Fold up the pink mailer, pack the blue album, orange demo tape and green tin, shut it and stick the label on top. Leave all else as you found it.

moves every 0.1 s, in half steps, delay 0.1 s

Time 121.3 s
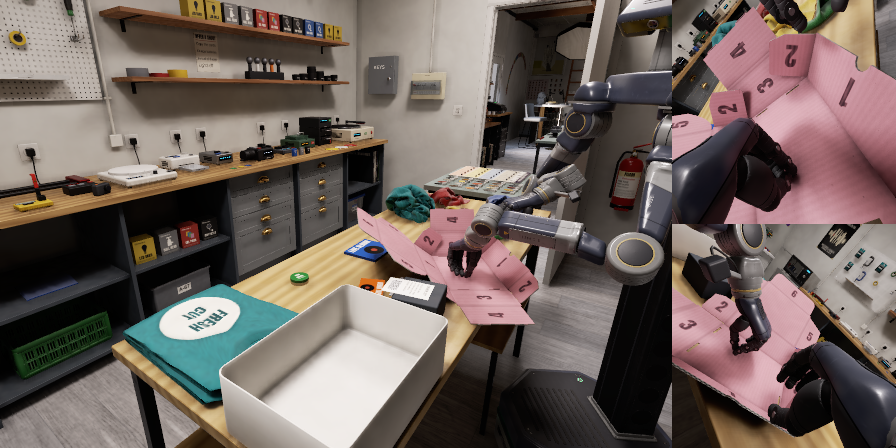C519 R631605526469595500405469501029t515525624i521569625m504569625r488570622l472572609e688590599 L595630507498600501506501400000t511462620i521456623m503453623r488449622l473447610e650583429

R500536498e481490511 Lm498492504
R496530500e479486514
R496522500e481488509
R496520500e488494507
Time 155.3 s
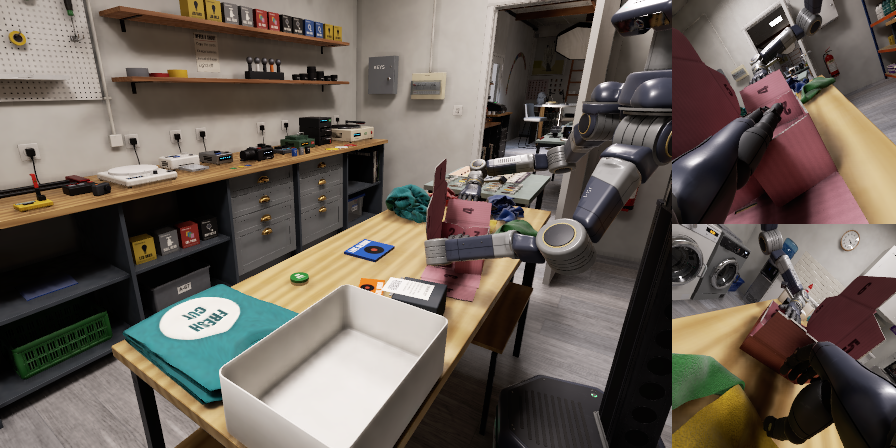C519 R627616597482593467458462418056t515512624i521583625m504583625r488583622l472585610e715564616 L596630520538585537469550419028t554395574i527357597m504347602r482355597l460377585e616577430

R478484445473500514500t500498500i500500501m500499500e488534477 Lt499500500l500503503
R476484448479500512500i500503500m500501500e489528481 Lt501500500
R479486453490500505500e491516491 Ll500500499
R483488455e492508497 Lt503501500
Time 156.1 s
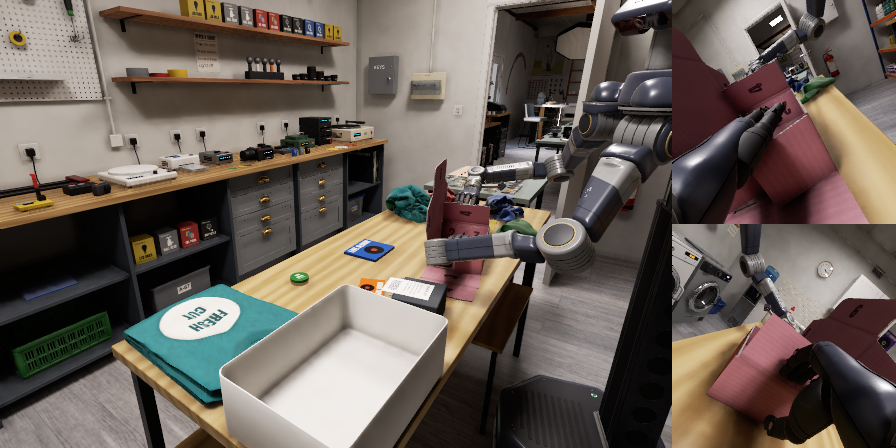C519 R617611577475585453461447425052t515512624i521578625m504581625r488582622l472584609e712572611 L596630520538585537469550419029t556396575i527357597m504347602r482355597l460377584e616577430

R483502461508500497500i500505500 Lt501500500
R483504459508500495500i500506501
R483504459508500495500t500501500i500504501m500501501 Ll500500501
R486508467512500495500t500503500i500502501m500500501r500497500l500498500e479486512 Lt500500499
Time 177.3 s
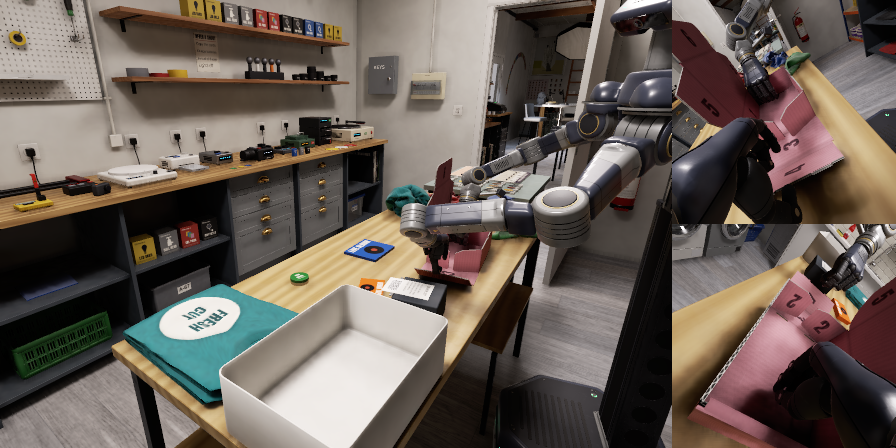C519 R610625561499600500449500414000t514546623i521553625m504550625r488551622l472553609e688556619 L572617491523597511455521413027t516483607i516424608m506457574r490460566l479461559e606557421

R490472467481500511500t501470502i501525501m500526502r500528500l501523501e508518493
R485480463479502514500t500464501i500530501m500532500r500530500l501526500
R483482463479502514500t500474500i500523500m501521499r500522500l500521498
R483482463479500512500m500514499r500514500l501513497
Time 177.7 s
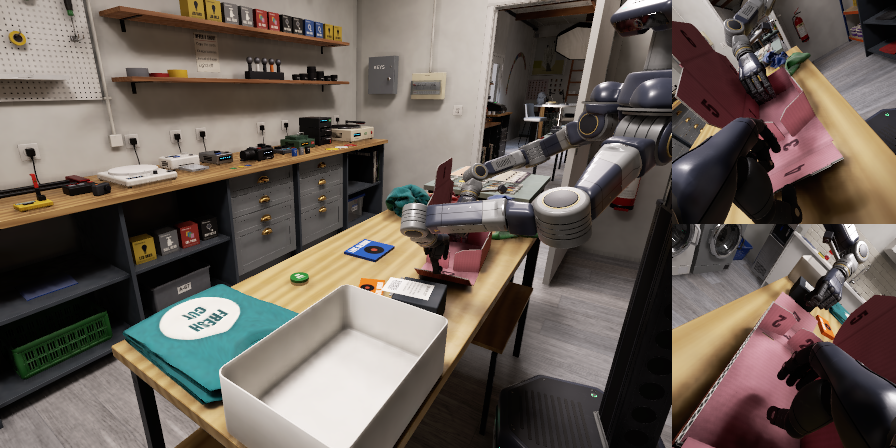C519 R607619554491599487449484415046t515517625i521578626m504578626r488579622l472579611e690560618 L572616491522597511455521413027t516483607i516424608m506457574r490460566l479461559e606557421

R483482463477500512500l501506498
R485484463477500514500m500502500
R485484463479500514500
R485482463479502514500e502536470
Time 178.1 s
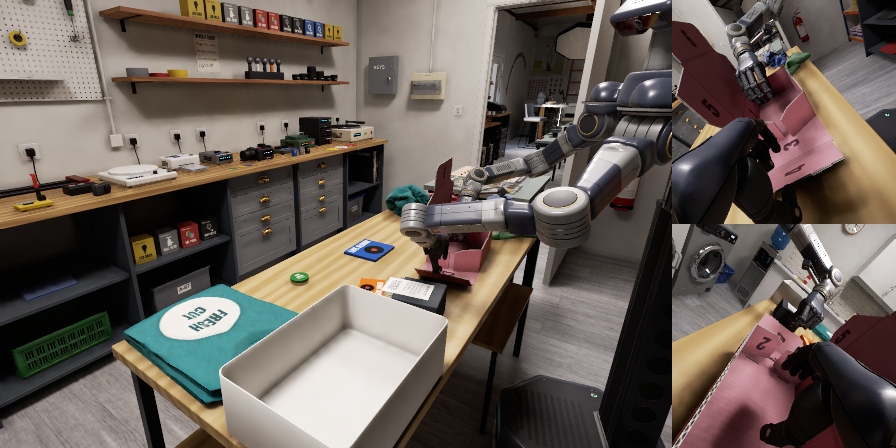C519 R602615545482594471451466420075t515501624i521592626m504592625r488592622l473593608e692569613 L572616491522597511455521413027t516483607i516424608m506457574r490460566l479461559e606557421

R485484461477502514500e502534468
R483484463477500512500e501538464
R485484463479500512500e499540460
R483488461481500511500e495538460
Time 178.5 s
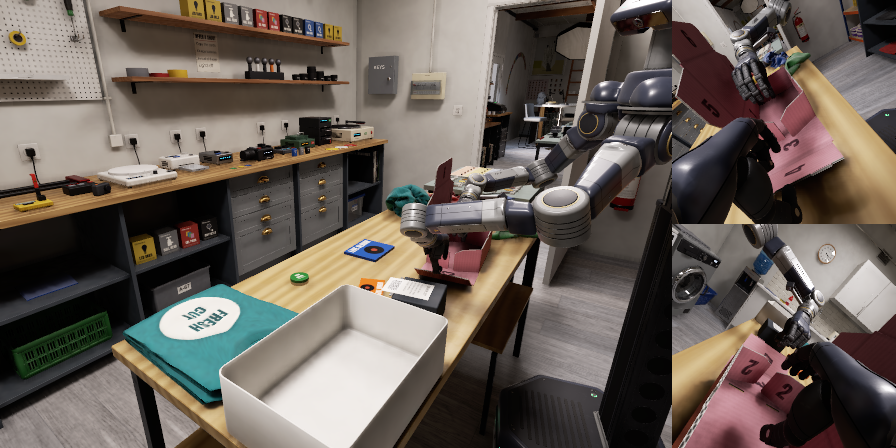C519 R598611536473586456455448427075t515501624i521592626m504592625r488593622l473593608e693577606 L572616491522597511455521413027t516483607i516424608m506457574r490460566l479461559e606557421

R478498449487500509500e477524466
R472508442e462512473
R474518450e462508477
R483526463
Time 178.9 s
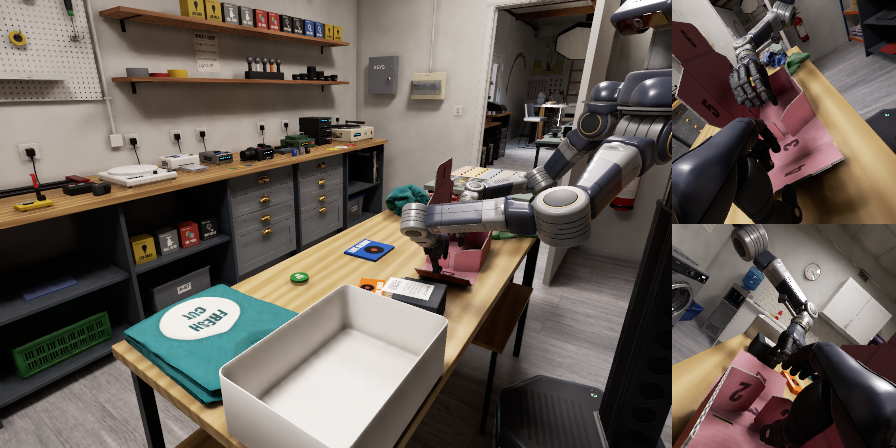C519 R592610525468579448459439433075t515501624i521592626m504592625r488593622l473593608e689582599 L572616491522597511455521413027t516483607i516424608m506457574r490460566l479461559e606557421

R493530480
R500534496
R504534504
R507532508
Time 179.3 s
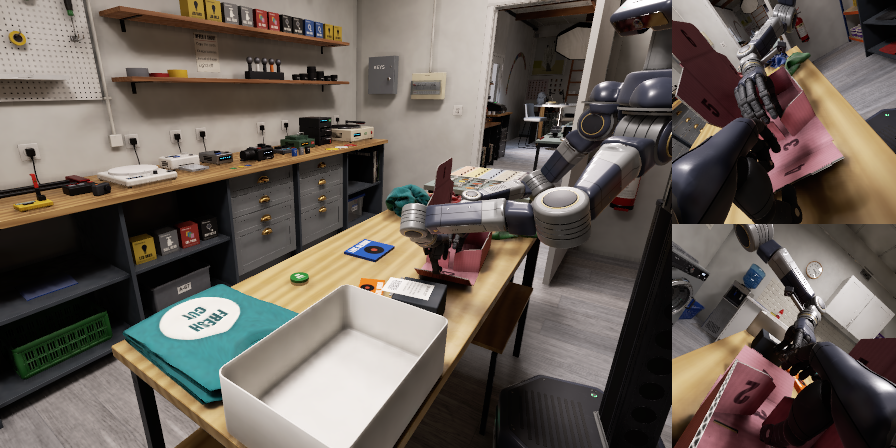C519 R589617520468579448459439433075t515501624i521592626m504592625r488593622l473593608e685585594 L572616491522597511455521413027t516483607i516424608m506457574r490460566l479461559e606557421

R511520515
R514508523e514500505
R516502527e515498509
R516502527e517500507
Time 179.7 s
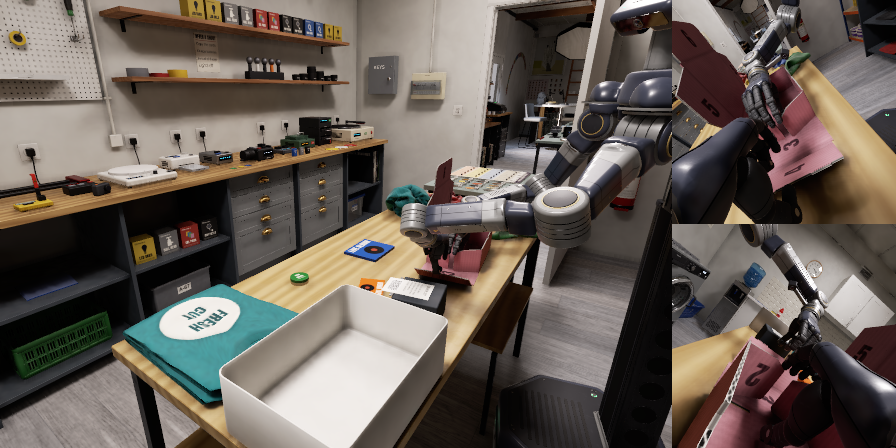C519 R591622523467579448459439433075t515501624i521592626m504592625r488593622l473593608e688587592 L572616491522597511455521413027t516483607i516424608m506457574r490460566l479461559e606557421

R514506521i500499500e512502503
R511510513e508502499
R507514508e502502496
R504516502e498502494
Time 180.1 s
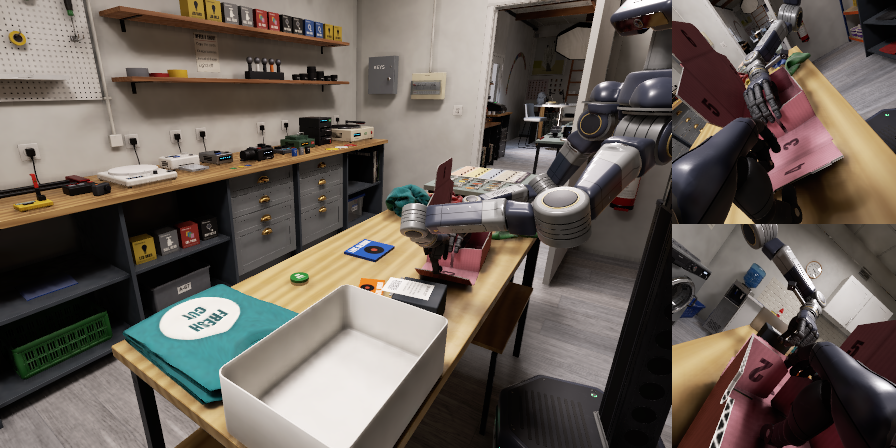C519 R594623528467579448459438433074t515503624i521592625m504592625r488593622l473594608e692587593 L572616491522597511455521413027t516483607i516424608m506457574r490460566l479461559e606557421

R502516500
Rt500495500r500499499
Rt500493500i500499500l499498501
hold
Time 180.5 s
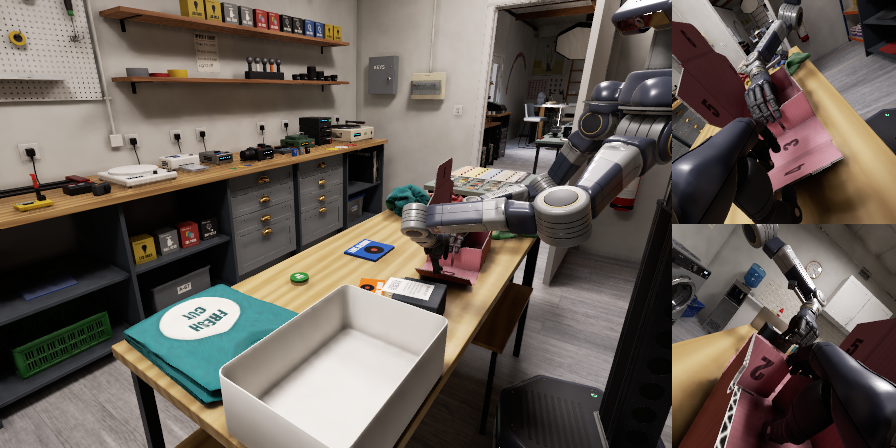C519 R594623528467579448459439433070t515507625i521592625m504592625r488593621l473596607e692587593 L572616491522597511455521413027t516483607i516424608m506457574r490460566l479461559e606557422

Rt499491500r500499500l499497501 L500504498
Rt499490499 L500528496
Rt499489499r500499500l499496502 L500552496
Rt499488499l499497501 L502554502
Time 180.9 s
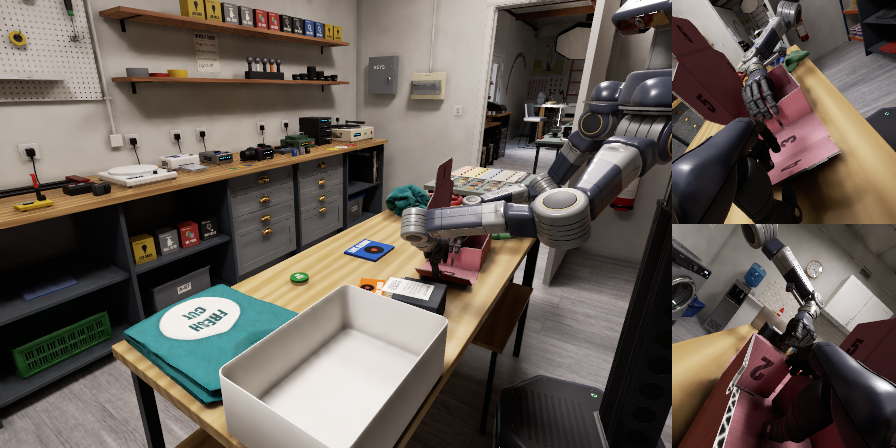C519 R594623528467579448459439432070t515507625i521592625m504592625r488592621l473595607e692587593 L572621491522597511455521413027t516483607i516424608m506457574r490460566l479461559e606558422

Rt499487498 L507544512
Rt499487498r500499501l499495502 L512522521
Rt499486498 L516502529e498500502
Rt499486498 L518492531
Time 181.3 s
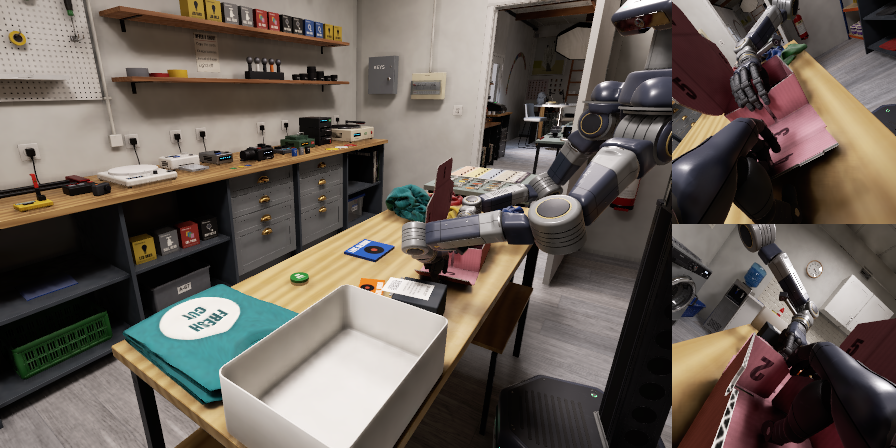C519 R594623528467579448459439432071t515506625i521592625m504592625r488592622l472595607e692587593 L574628494522597511455521413027t516483607i516424608m506457574r490460566l479461559e607563426

Rt499485498 L516490529t501496500i501504500
L509490519t501495500i501505500
Rt499485498 L505490510i501505500
Rt499484498 L502490504t500502500i500505500
